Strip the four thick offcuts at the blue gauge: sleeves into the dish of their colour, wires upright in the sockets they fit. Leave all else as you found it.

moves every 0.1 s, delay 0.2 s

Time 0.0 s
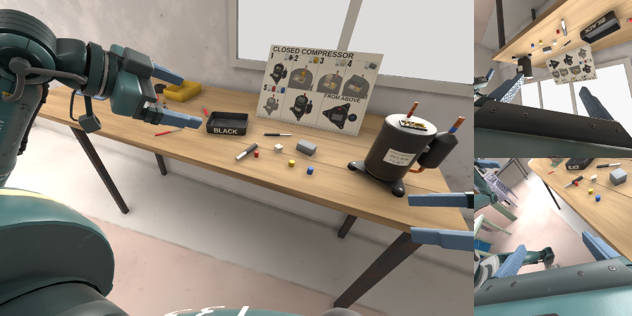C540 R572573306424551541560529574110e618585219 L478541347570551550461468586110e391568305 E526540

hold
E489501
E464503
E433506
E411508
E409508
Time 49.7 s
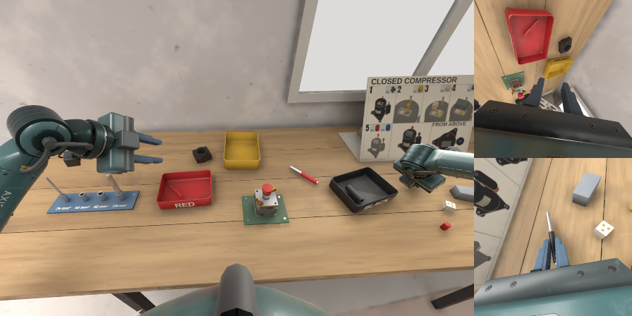C542 R647624364560574530544500410010e621544284 L453580349547567558490439579034e388586271 E500542

R476472498500483498500e511486481
R473474498500481498500
R469479498500480498500
R467482498500480497500e510502480
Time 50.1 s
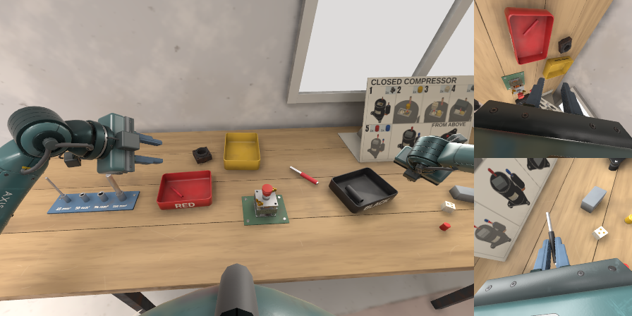C542 R638613364554573543563499423010e626538276 L453580349547567558490439579034e388587271 E500542

R464487497501480497500
R463491496501480498500
R461493497501480498500
R461494496500480498500
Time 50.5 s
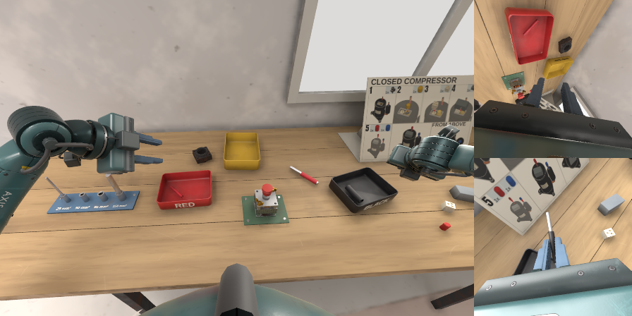C542 R623608363542571557583496444010e629539269 L453580349547567558490439579034e388586271 E500542

R460495496500480498500
R460495495501480498500
R460495495502480498500e501498496
R460494495502480498500 Le502502501
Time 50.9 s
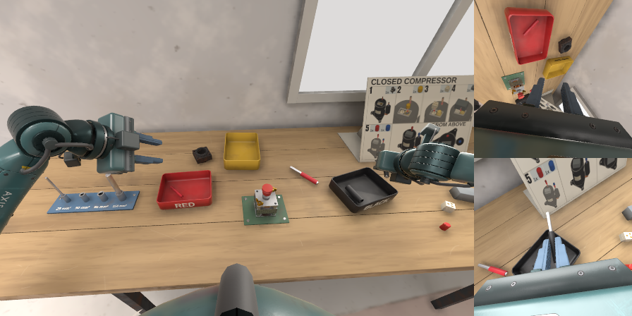C542 R606605361526570567595493470010e630539265 L453580349547567558490439579034e388586271 E500542

R460494495501480498500
R460495494501480498500
R460491495502480498500
R461490494502480498500
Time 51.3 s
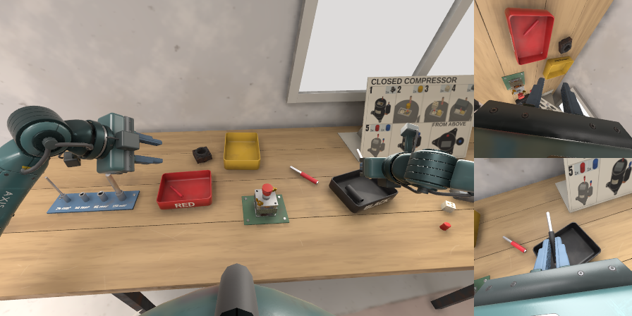C542 R589603359507568573600491499010e631539265 L453580349546567558490439579034e388587271 E500542

R461489494502480499500
R461489494502480499500
R461488493502480499500
R461488493502480499500 L501500500
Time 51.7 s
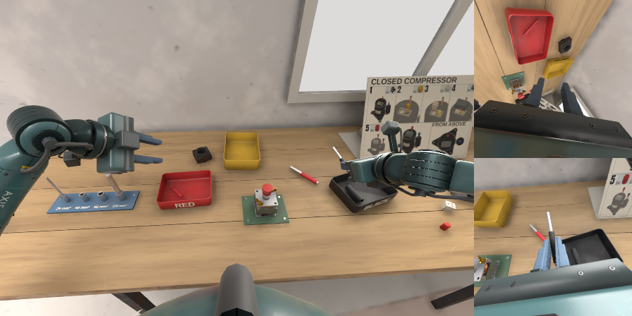C542 R573599357487566574596488527010e631538265 L453580349547567558490439579034e388587271 E500542

R460488493502480499500 L506499500500502500500
R460488493502480499500e495489512 L514498501500505500500
R461488492502480499500 L525497501500509500500
R462488492502480499500 L536496500500513500500
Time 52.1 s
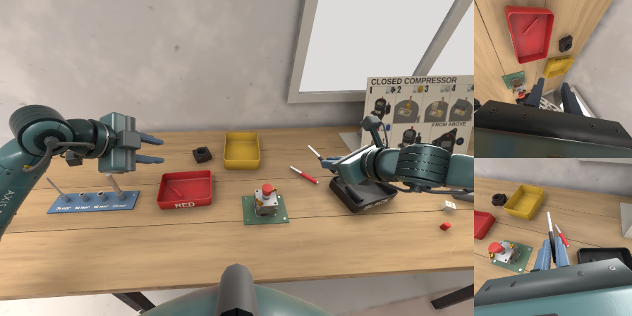C542 R556594354467564570584486553010e629536269 L456580349548567556492439579034e390587273 E500542

R462489491502480499500 L545494500500517500500
R462488492502480500500 L551493500500519500500
R462488492502480500500 L554493499500520500500e533500534
R463488491503481500500 L554493499500520500500
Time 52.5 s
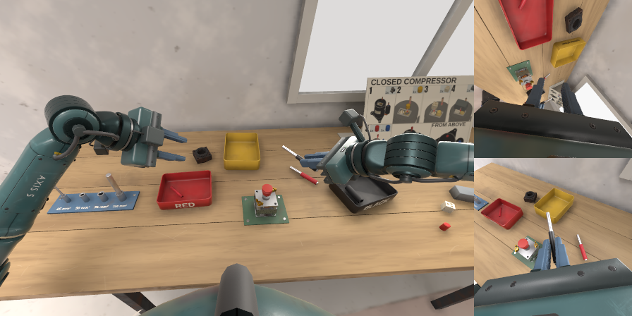C542 R540589351449563559565483574010e626531275 L474578349560567544510439579034e398587284 E500542

R465489491503482500500e489490516 L550493499500519500500
R469490492502484500500e490496515 L544493499500517500500
R477493495501487501500e491496512 L534495499500513500500
R484495496501491501500e492495509 L524497500500509499500
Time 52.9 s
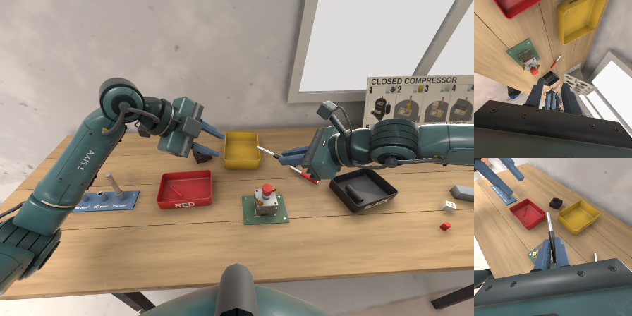C542 R525584347436561546544480587010e621527282 L494574349569567526531440573034e412584296 E500542

R492497498 L512498500
L504499500
R500500500 L500500500500500500500
hold
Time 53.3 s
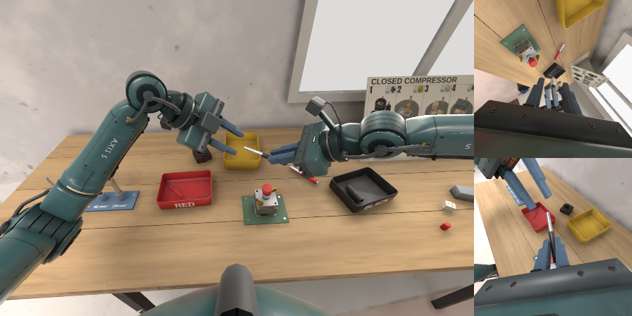C542 R521582347432560542537480590010e619525285 L501573349571567521537439570034e417583300 E500542

L500500500
L503502500
L506504500501500500500
L510508501
L514510501
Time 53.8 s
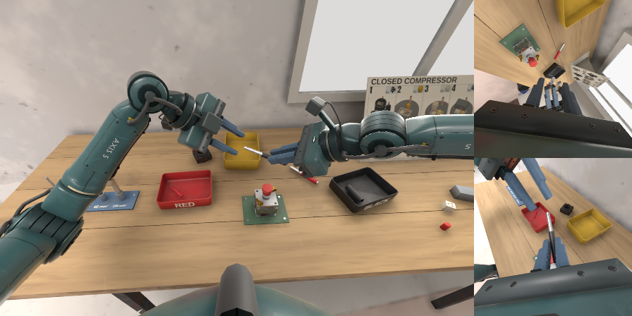C542 R521582347432560542538480590010e619525285 L502574349571567521537439570034e417584300 E500542

L517513502500501500500
L518513503
L515512503
L511510502501500501500
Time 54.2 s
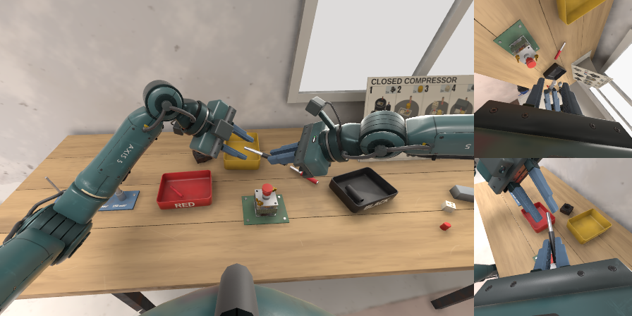C542 R521582347432560542538480590010e619525285 L509580350572567520537439570034e421585300 E500542

L507507502
L505504502
hold
hold
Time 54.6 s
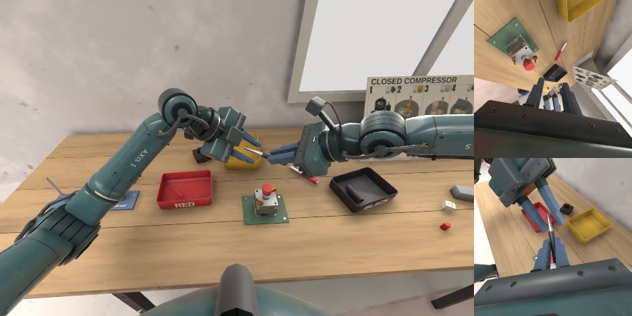C542 R521582347432560542538480590010e619525285 L512582351571567521538439569034e424586300 E500542

L500500500500500499466
hold
L500500500500500500500
hold
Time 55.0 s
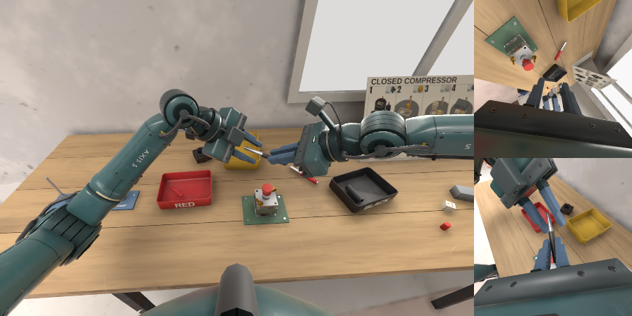C542 R521582347432560542538480590010e619525285 L512582351572567521538438569024e424586300 E500542

hold
hold
hold
hold
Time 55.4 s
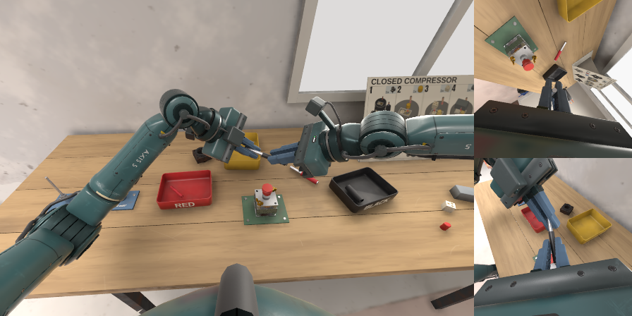C542 R521582347432560542538480590010e619525285 L512582351571567521538438569006e424586300 E500542

R501500499 L498500500
R503501498500499499500 L497500501
R507502497 L493499503
R511503496 L488498505
R517504494 L481497508
R518503493 L481496506e492499498
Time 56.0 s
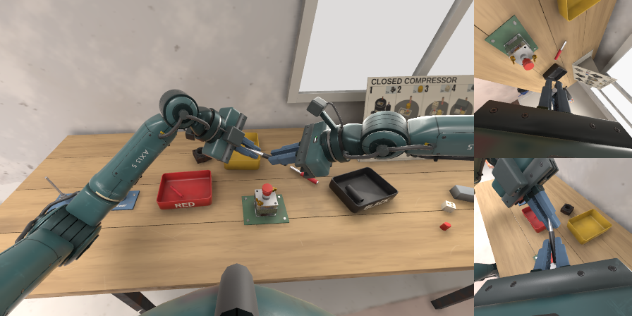C542 R523583346432560541537479591010e620526283 L510582352571567521538438569006e422586300 E500542

R521504493500501500500 L478495507
R525506494499502500500 L474494508502500501500
R529507498498505500500 L469490508505500502500
R532509502498508500500 L465485506508499503500
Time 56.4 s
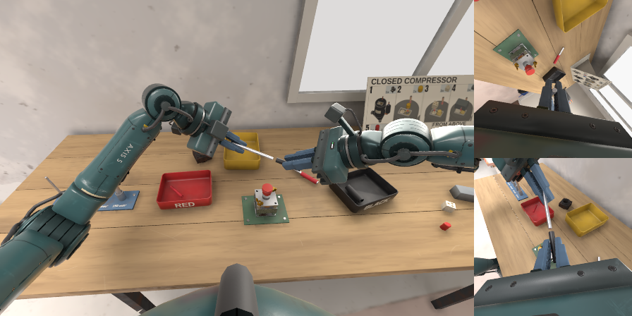C542 R532584343432560542538480590010e626530274 L501580355571567521538438569006e418585299 E500542

R535511507497513499500 L460483504512499505500
R537512511496516498500 L455483502515499508500
R539512514495518499500 L451487501516499510500e468493483
R540513514494519499500 L449492500516499511500
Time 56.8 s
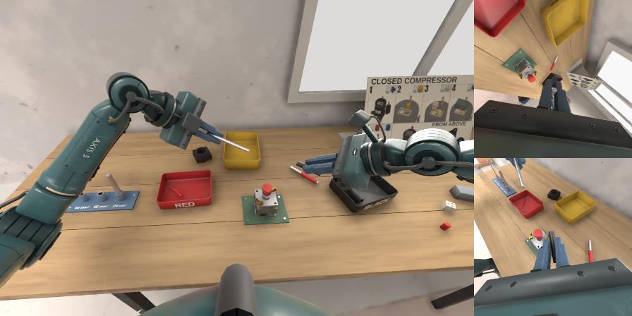C542 R549589345442564551555484582010e630533266 L482572356564568536543429556006e406581295 E500542

R540513514494520499500 L447497500515499512500
R539513514494520500500 L445499500515499513500
R539513515495520500500 L445500500514499514500
R539513514495520500500 L445500499513499516500e470489469
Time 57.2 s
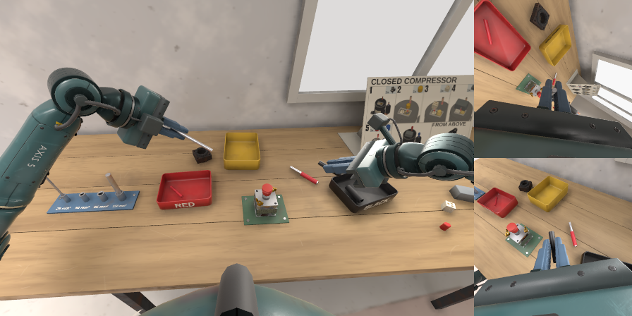C542 R563594350456568559574489567010e632536261 L463571356554568550553427542006e391578285 E500542

R540513513495520500500 L444500499511499517500
R540513513495519501500 L444500499510499517500
R540513513495519502500 L444500499509499517500
R539513512495519502500 L444500498508499518500
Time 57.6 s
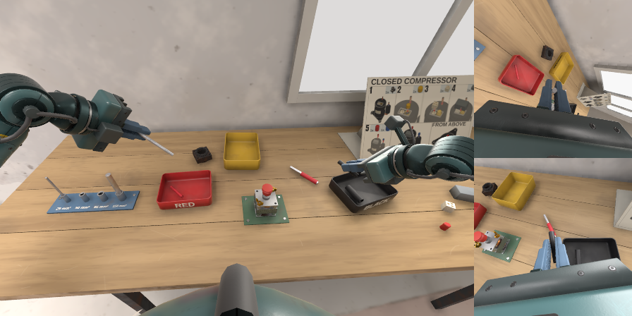C542 R580600356473572564589494544010e632537259 L439571356537569563569435531006e379572271 E500542

R537513512495519501500 L443500498506499519500
R535515511495518501500 L443501497505499520500e483474470
R530517509496515501500 L444503497503499520500
R523518507497511501500 L446507497502499520500
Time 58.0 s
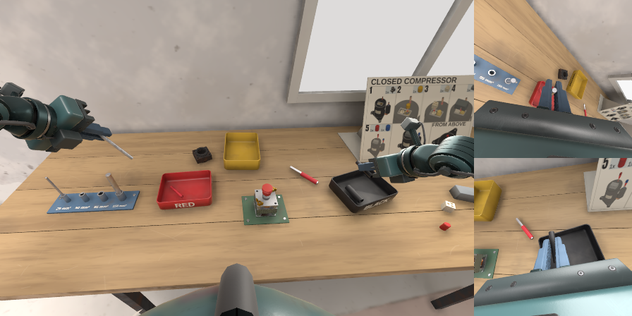C542 R596605361489576564598498519010e632538261 L416571355517569570584453526006e370561258 E500542

R513516504499507501500 L450514497501499520500
R506514502499504501500 L455523497499499520500
R502508501 L462532497498499518500
L468538497497500516500
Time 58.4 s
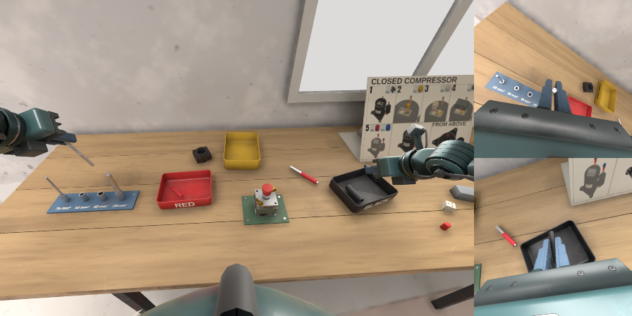C542 R602612363495578563600500507010e631539264 L395577354496570571594479526006e366549248 E500542

L477536497497500513500
L484530498498499510500
L491522499499499505500
L496515499499500502500
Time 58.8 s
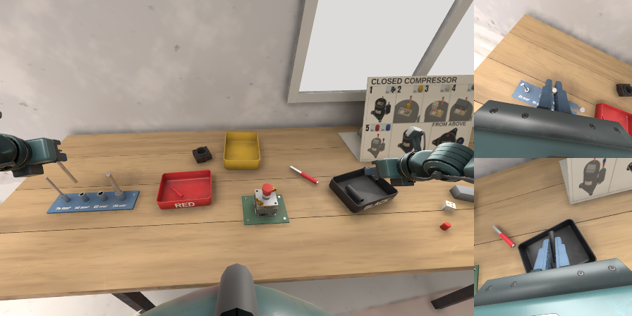C542 R602613363495578562600500507010e631539264 L385591353482571569596498527006e366548247 E500542

L499506500
L501502500
hold
hold
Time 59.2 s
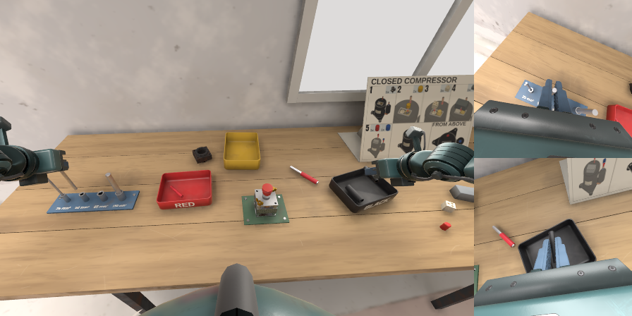C542 R602613363495578562600500507010e631539264 L384595353481571568596500527006e366550247 E500542

hold
R501504500 L500502500
R501509500501500499500 L500504501
R502516500 L499507501501500500500
R502521501 L499509501
R502526500 L499511501501500500500
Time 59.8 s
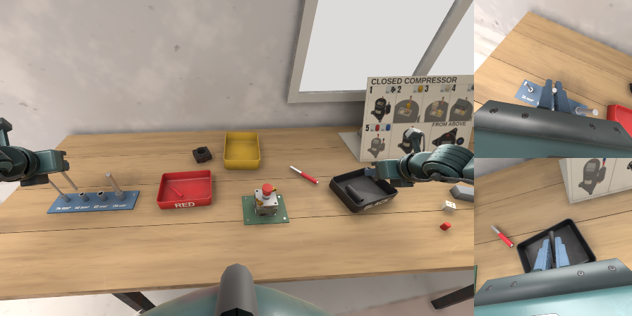C542 R603615363496578563600500507010e631540265 L384596354481571568596500527006e366551247 E500542

R501527500 L500512501
R501523500 L499511501
R501517501 L500510500
R500511500 L500509500
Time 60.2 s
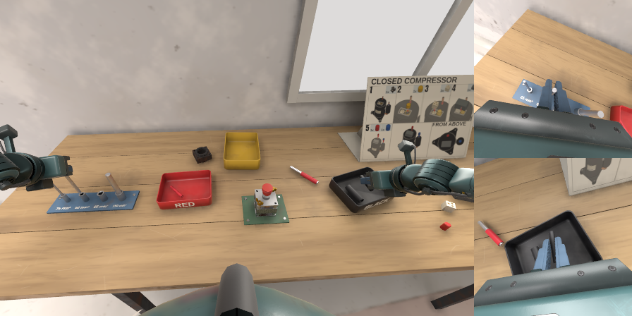C542 R604626363496578563600499507010e629543269 L383601354481570569596500527006e366553247 E500542

R500506500501500500513 L500508500
L500508499
L501505500
R500500500
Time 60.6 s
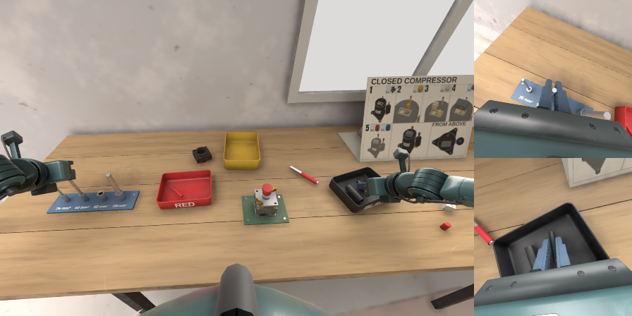C542 R604630363496577564600499508021e629545270 L383604354481570569596500527006e367555247 E500542

hold
hold
R500497500499499500500 L500502499
R500491500 L500504499
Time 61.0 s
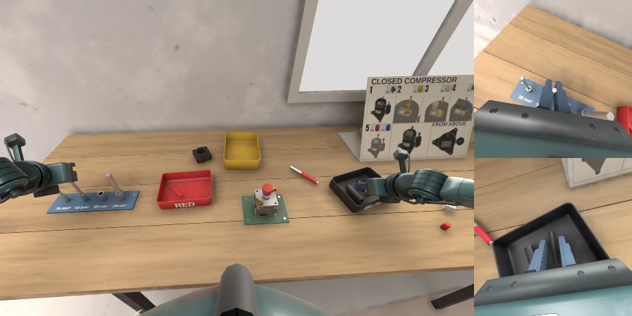C542 R604630363496577564600499507023e629545270 L383605354480570569596500527006e367556247 E500542

R499482500 L500508499
R497475499500499501515 L501510500
R492470500499495501500 L501509500
R486471501498492500500 L501506500500500500517
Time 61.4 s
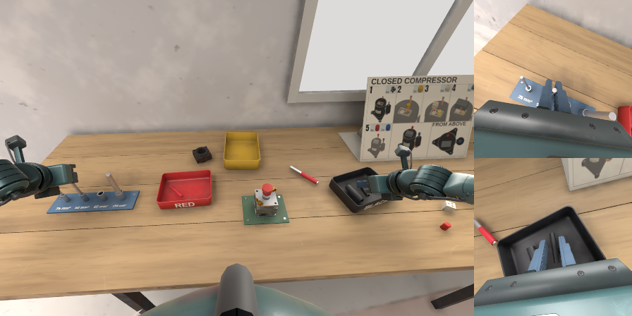C542 R603625363495578563600500508023e630542267 L383608354481569569596500527006e367558247 E500542

R479478503498488499500
R473486504498484499500 L500502500
R468491504498481499500
R466494503497480499500
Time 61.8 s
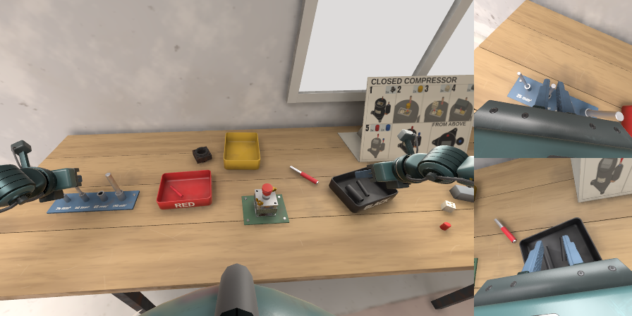C542 R597614364487579560598500522038e630539268 L384610354480570569596500527023e367559247 E500542

R465495503497480499500 L500496500
R466496503498480499500 L500492500
R468497503498481499500 L500484500
R469500502498482498500 L501478500
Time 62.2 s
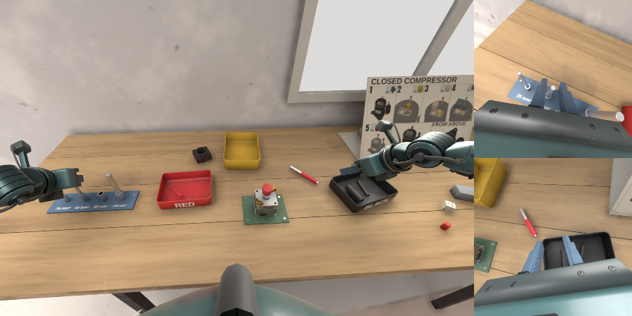C542 R581612365471582549586500551038e627538275 L383608354481570569596500527023e367558247 E500542

R475505502498485498500 L506471500
R481509502499488499500 L513469500500500499513
R489512501499493500500 L523471499
R495511501500497500500 L534476499
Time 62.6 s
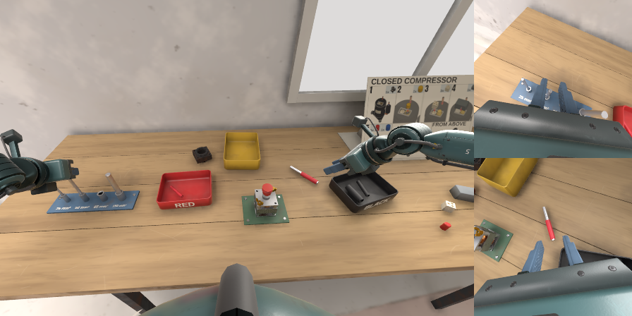C542 R570613366462584540573500569038e623539282 L386597354481570569596499527024e366553247 E500542

R499507500 L544482498
L550486498
L552489498
L553489498e525536537
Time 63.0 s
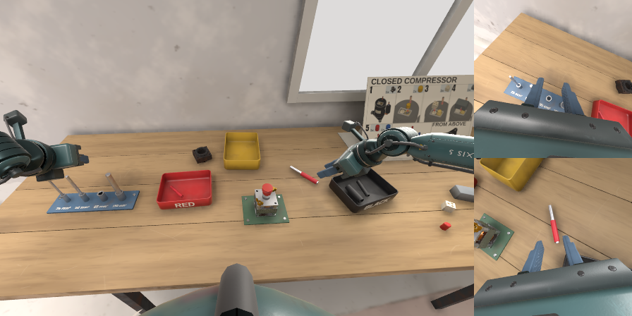C542 R569616367461584539571500571038e622541283 L400590353481570569596499527036e370564255 E500542

L553490497e529532540
L553490497e531524542
L553489497e528508544
L551489497e524494544
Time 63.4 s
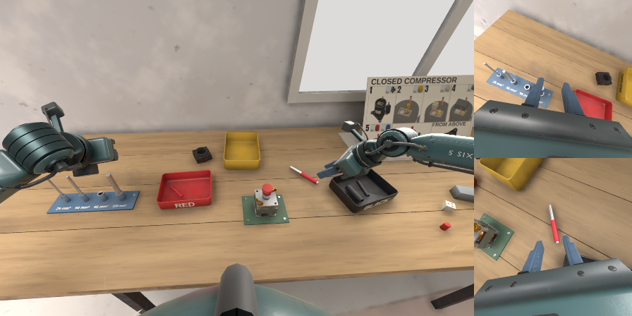C542 R569616367461584539571500571038e622541283 L422585352481570569596499527036e381577271 E500542

L545491498e520487539
L538493498e518486533
L527494499500500500500e514489524
L517496499e510493515
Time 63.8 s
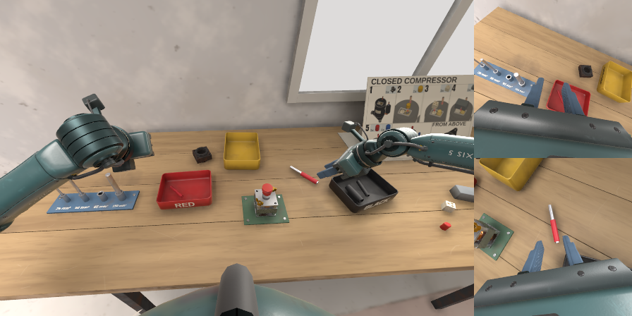C542 R569616366461584539571500571038e622541283 L442581351481570569596500527036e390573288 E500542

L508498499e505496507
L503500500
hold
hold
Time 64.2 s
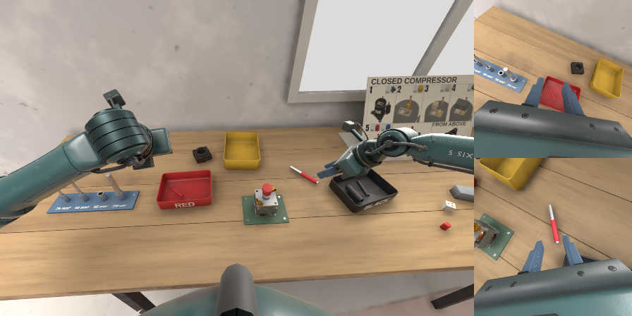C542 R569616367461584539571500571038e622541283 L448580350480569569596500527036e393571292 E500542

R498504502
R496508505
R493515509
R491520512
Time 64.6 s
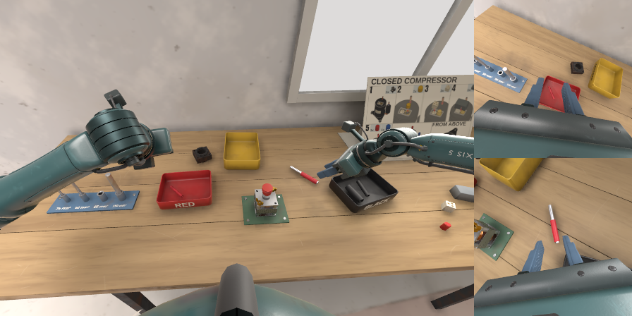C542 R568617367461584538571500571038e621542285 L449580350481570569596500527036e393571292 E500542

R489523514
R490523514
R492520511
R493515507
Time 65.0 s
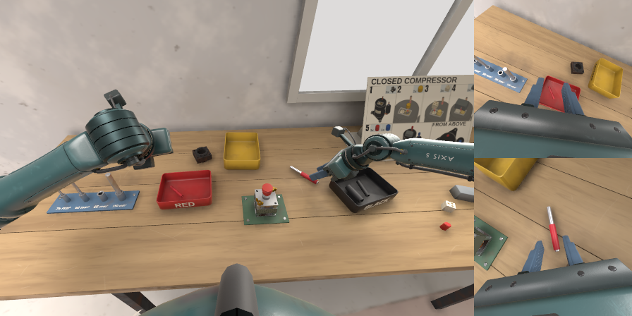C542 R564626372461584538571500571038e615546291 L448580350481570569596500527036e393571292 E500542

R495509505
R498505503
hold
R500501500
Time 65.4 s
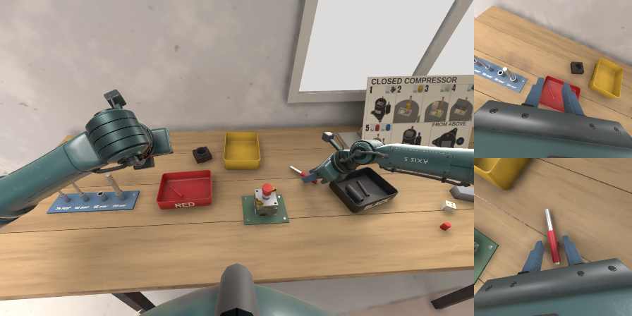C542 R562631375461584539571500571038e612549294 L448580350481570569596500527036e393571292 E500542

R500501500500500500462
L500500500
hold
hold
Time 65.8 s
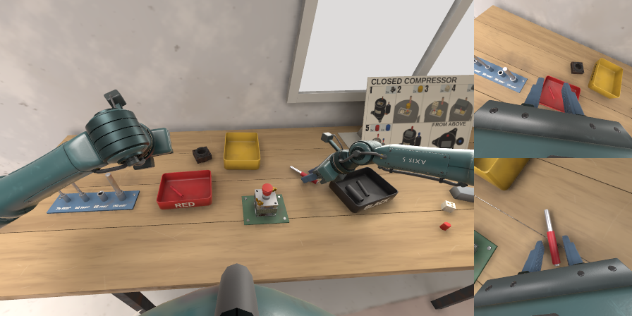C542 R562631375462584539571500571024e612549294 L448580350481570569596500527036e393571292 E500542

hold
hold
hold
hold
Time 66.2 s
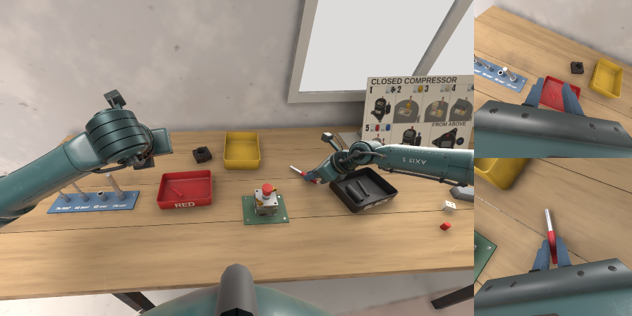C542 R562631375462584539571500571014e612549294 L448580350481570569596500527036e393571292 E500542

R500497500 L501500500501500498500
R499491500 L502499500502500495500e494495496
R498480500500499500500 L503499499502500491500e489491494
R496471498501498500500e505482497 L505498498503501487500e485489490
R494461496502497500500 L507498497502501484500e485491488
R490453495503496500500 L508497497502501481500e485496484
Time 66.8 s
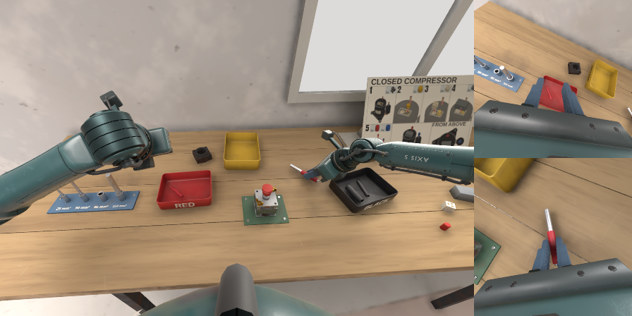C542 R561626375461584538570500571013e614545293 L449580350487569571596490527036e389569289 E500542

R487448493503494500500 L508497497501500480500e486500483
R484447492504493500500 L508497497499501480500e488502483
R479452490504493500500 L508497497498501480500
R474461486504494501500 L508498496497501480500
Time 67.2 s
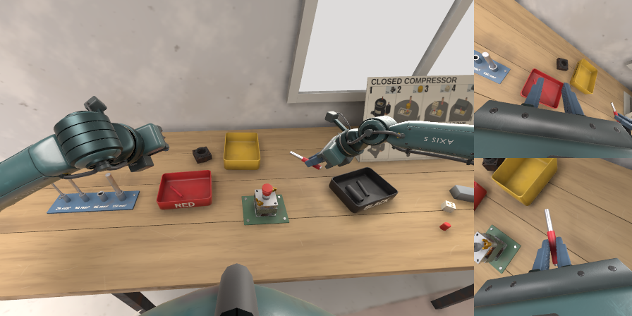C542 R557607373459582539565497576013e617536289 L453579349506569572590465526036e384568283 E500542

R466473482504494501500 L508498496495501481500
R459483479504493501500 L508497495493501481500
R453492476504493501500 L508497495492501482500
R450497474504494501500 L508498495491501483500
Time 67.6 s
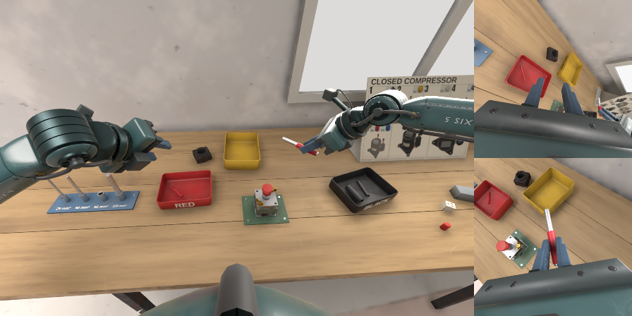C542 R545592367454579540558492581013e617531289 L456577347527569568577443528036e380568277 E500542

R449499473504494500500e483489516 L507498495490501483500
R449498474504494500500 L507498495489501483500
R449497474504494501500 L507498495488501485500
R449496473503494502500 L508497494486501486500
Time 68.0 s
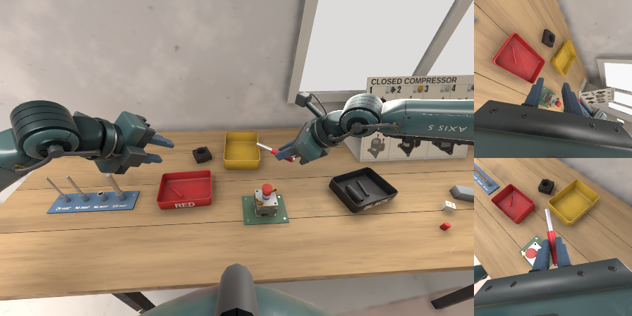C542 R524590356451577540550488585013e610527295 L459576345545568558561429536036e378569273 E500542

R449494473504494501500 L508497494485501487500
R451492474504494501500e472497520 L507498494485501487500
R455490476504494501500e471495518 L506498494484501489500
R461489480503495501500e473495515 L506498493483501490500
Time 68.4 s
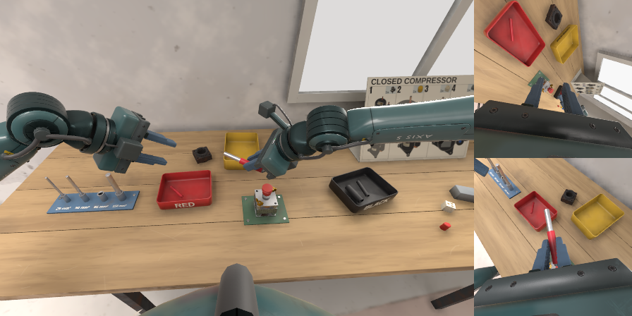C542 R502588345446574540543483589013e600526303 L462575342559568543547427550036e379569274 E500542

R471490485502496501500 L506497494484501492500
R480492490502497500500 L505498495487501494500
R490494495 L504498496490501496500
L502499498493500498500
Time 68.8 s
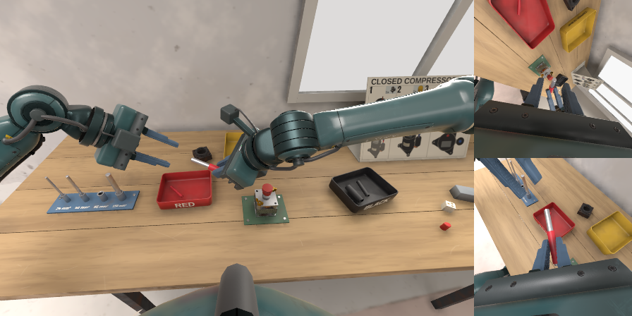C542 R487584337443572539537480591013e591524308 L465574340569567527538435566036e381570277 E500542

R500500499 L501500499497500499500
hold
hold
hold
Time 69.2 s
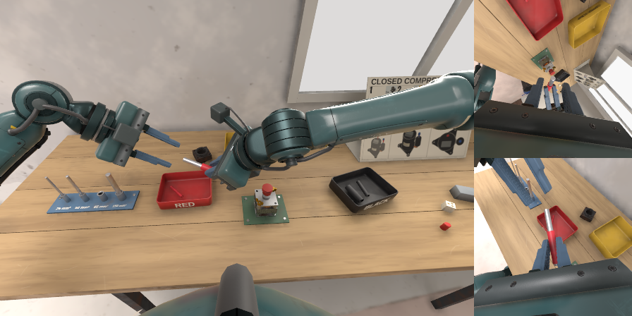C542 R485583336443572540536479591013e590524309 L466574339571567521537439571036e382571278 E500542

L503502500
L507504500499500500500
L512508500499500499500
L515510501499500499500
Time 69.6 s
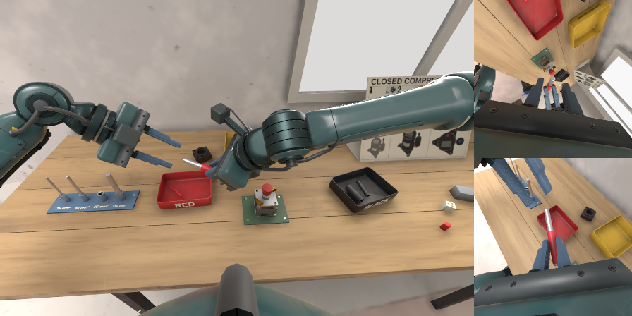C542 R486583336443572540536479591013e590524309 L467574339571567520537440571036e382571278 E500542

L517513501
L518513502
L516512502
L512510502
